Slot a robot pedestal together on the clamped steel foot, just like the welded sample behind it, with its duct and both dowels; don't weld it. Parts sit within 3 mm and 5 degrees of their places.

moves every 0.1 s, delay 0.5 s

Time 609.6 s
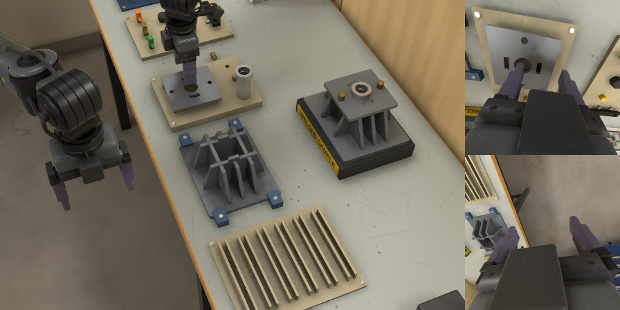C551 R443706399500600500407500463094e377666460 L470752519500600500467500594064e520638563

L500505500
hold
hold
L500500500500500500460
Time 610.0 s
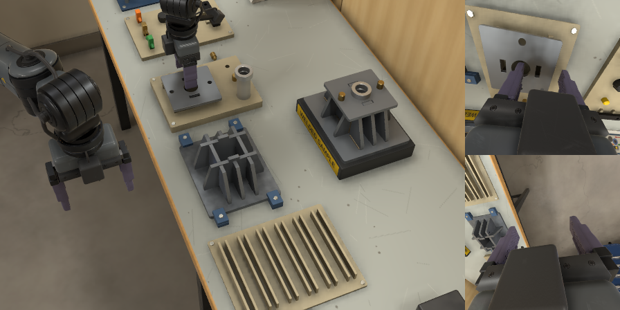C551 R443706399500600500407500463094e377666460 L470757520500600500467500594064e518640562

L500500500500500500460
L500500500500500500460
hold
L500500500500500500460
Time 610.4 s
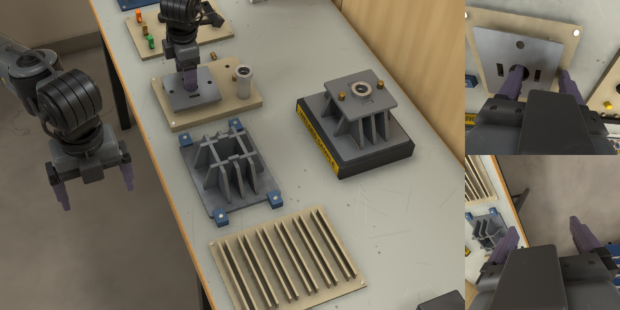C551 R443706399500600500407500463094e377666460 L470758520500600500467500594064e517641561

L500500500500500500490
L500500500500500500490
L500500500500500500490
hold
hold
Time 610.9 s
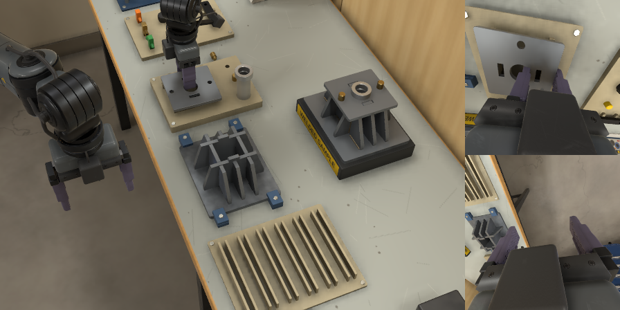C551 R443706399500600500407500463094e377666460 L470758519500600500467500594042e517641561

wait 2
L500489500
L500478499
L502466495
L505459489
L508461479
L512469470
L516479459
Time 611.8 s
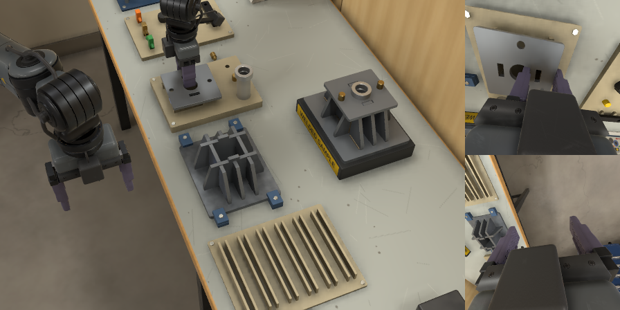C551 R443706399500600500407500463094e377666460 L470752519500600501467500594042e519639562

L519486451499499500500
L521493445499498500500e484513496
L522497444499498500500
L521499448498498499500
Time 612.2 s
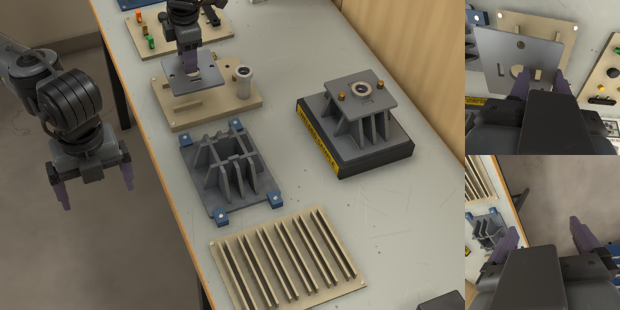C551 R443706399500600500407500463094e377666460 L473739511500600501467499594042e526635563

L521500452498498499500
L519503457
L515506465
L512509473498499499500
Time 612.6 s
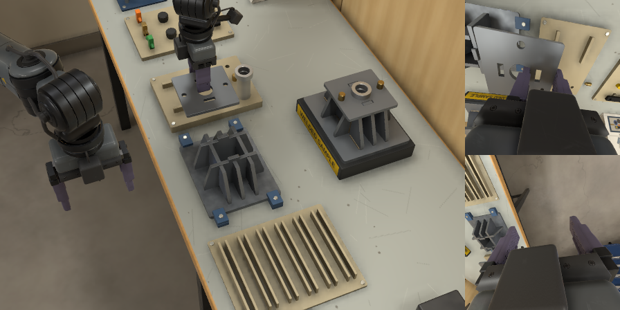C551 R443706399500600500407500463094e377667460 L482736489499600501465499594042e518641561

L509511481
L505510490
L502507496
hold
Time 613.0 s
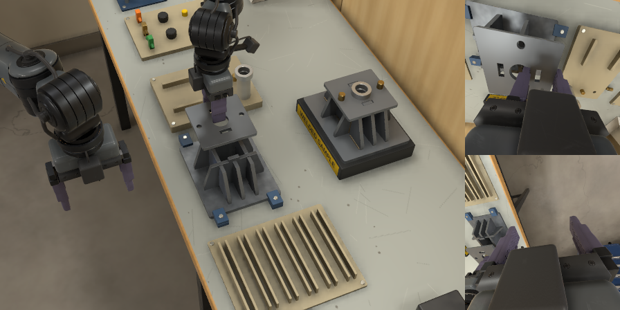C551 R442706399500600500407500463094e377667460 L490739469500600500463499593042e503651554

hold
L500498500
hold
hold
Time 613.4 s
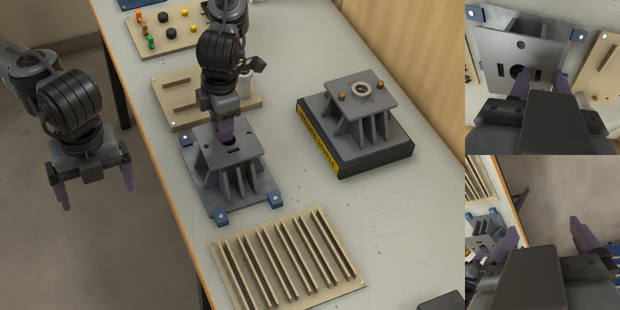C551 R443706399500600500407500463094e377667460 L491743465500600500463500593042e502654548

L501499499
L502501499499501500500
L501502499
L500502499
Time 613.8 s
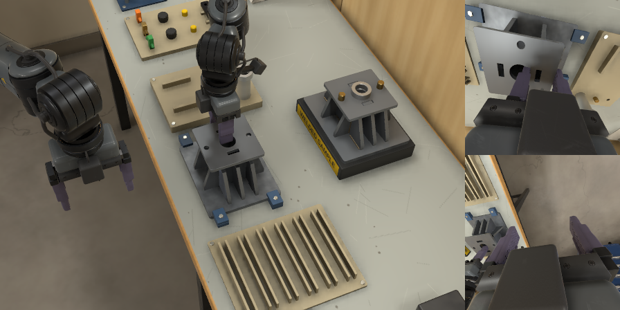C551 R443706399500600500407500463094e377667460 L491743465500600500463500593042e502654548

L500503499
L501503500
L500503500
L500503499
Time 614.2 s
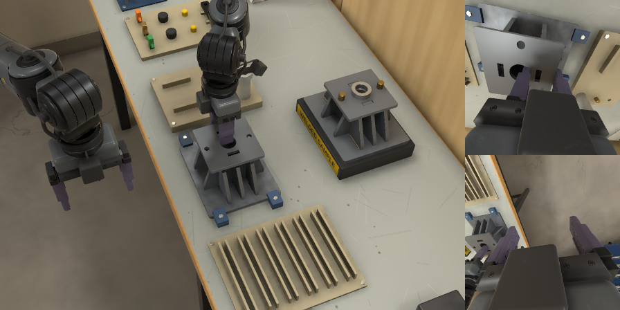C551 R443706399500600500407500463094e377667460 L492745465500600500464500593042e502655548

hold
hold
L500500500
hold
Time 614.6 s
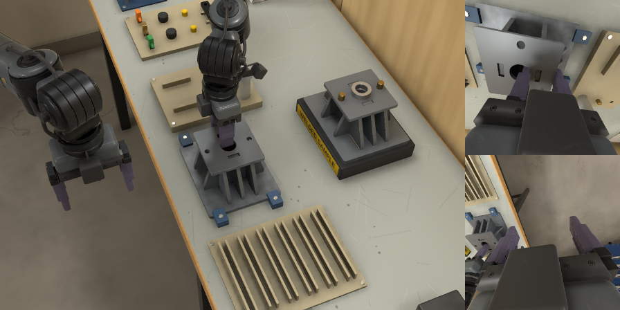C551 R443706399500600500407500463094e377667460 L492747465500600500463500593042e502655547

L500502500500500500523
hold
hold
hold
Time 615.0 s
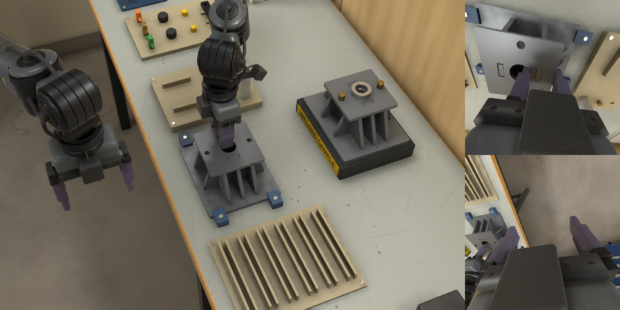C551 R443706399500600500407500463094e377667460 L492747465500600500464500593042e503655547

hold
hold
hold
hold
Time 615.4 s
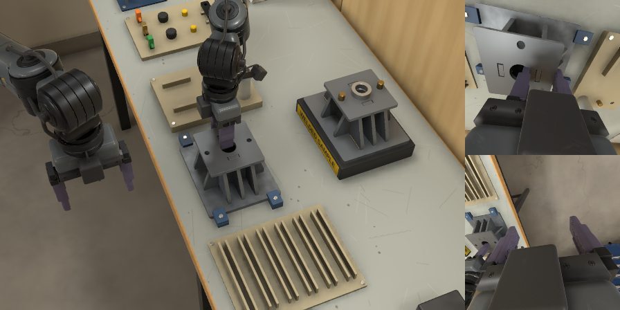C551 R443706399500600500407500463094e377667460 L492747465500600500464500593049e503655547

L500490501
L501479502
L503476509500501500500
L504479518500504500497
L508485533501510500500
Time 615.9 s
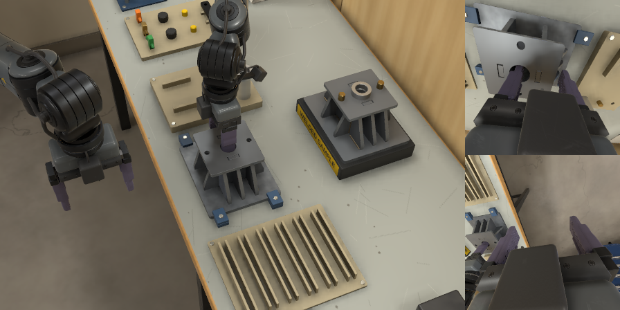C551 R443706399500600500407500463094e377667460 L492748465500600500464500593065e503655547

L512489544501516500500e507471535
L514494552500519500500e517464536
L514498554500519500500e529460532
L514500550500518500500e534462524
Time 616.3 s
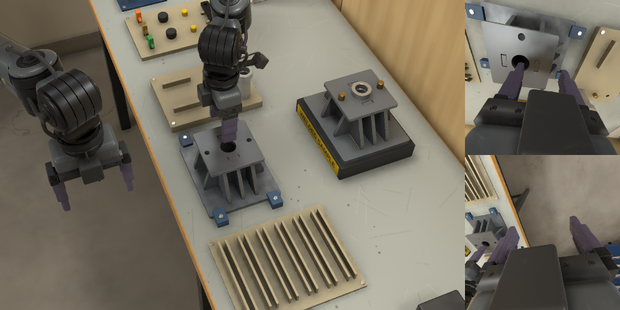C551 R443706399500600500407500463094e377667460 L493738469500600499466500594065e502651553

L512502543500516500500e533466517
L509503535500513500500e527472511
L507503528500510500500
L505505519500506500500
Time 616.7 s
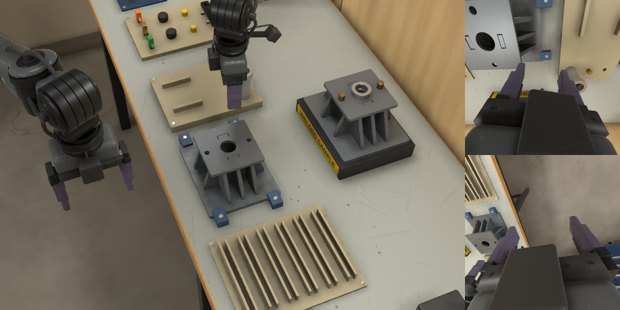C551 R443706399500600500407500463094e377666460 L499735493500600500496500600062e510636568

L503507512
L501505505
hold
L500500500
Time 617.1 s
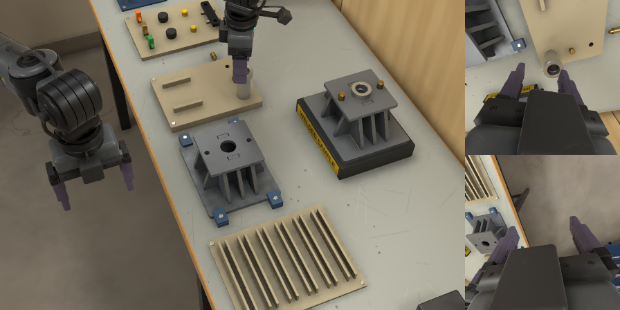C551 R443706399500600500407500463094e377666460 L503736506500600500513500599062e522624573

hold
L500501500
L500506500
L499511500
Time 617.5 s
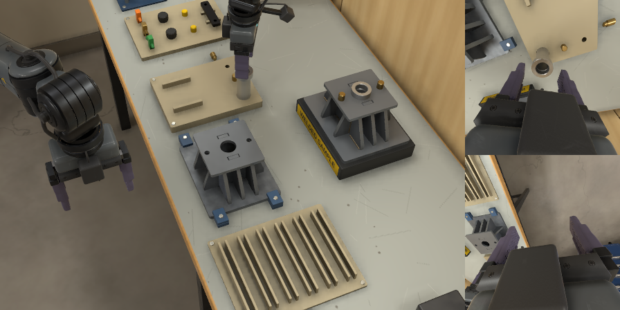C551 R443706399500600500407500463094e377666460 L504738510500600500514500599062e523622574

L499512500
L500510500
L501508500
L500505500
L500502500
hold
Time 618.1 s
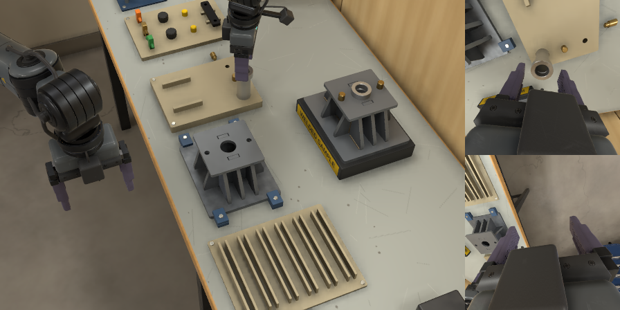C551 R443706399500600500407500463094e377666460 L503742510500600500514500599062e522625573

L500500500500500500460
L500500500500500500460
L500500500500500500460
hold
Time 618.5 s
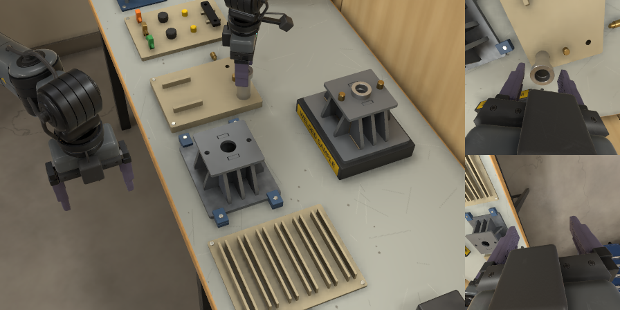C551 R443706399500600500407500463094e377666460 L503744510500600500514500599062e522626572

hold
L500500500500500500460
L500500500500500500490
L500500500500500500490
L500500500500500500490
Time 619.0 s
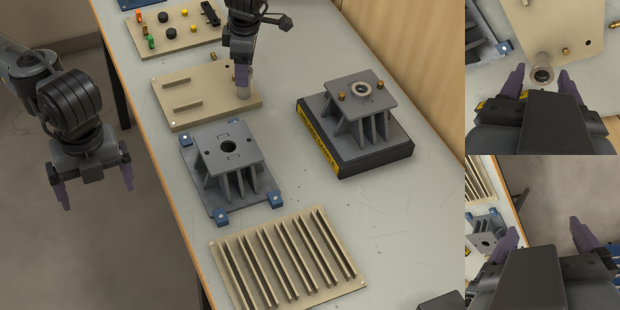C551 R443706399500600500407500463094e377666460 L503744510500600500514500599047e522626572

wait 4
L500488500
L500476500
L500464498e507479510
L499456494e506478510
L497457486
L495464476500497500500
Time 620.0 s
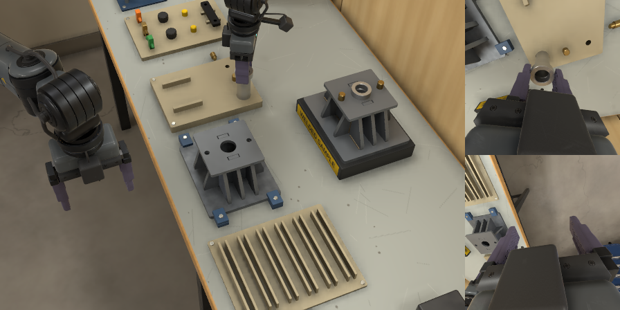C551 R443706399500600500407500463094e377667460 L503744510500600500514500599042e522625572

L493474465498487500500
L492483459497477500500
L491491455497471500500
L491496453496468500500
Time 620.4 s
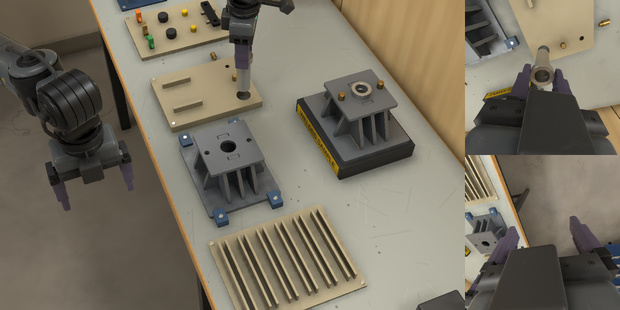C551 R443706399500600500407500463094e377667460 L503725507500600500514500599042e525617576

L491498453496468499500
L492499454496469498500
L493500457497470498500
L493502461497472498500
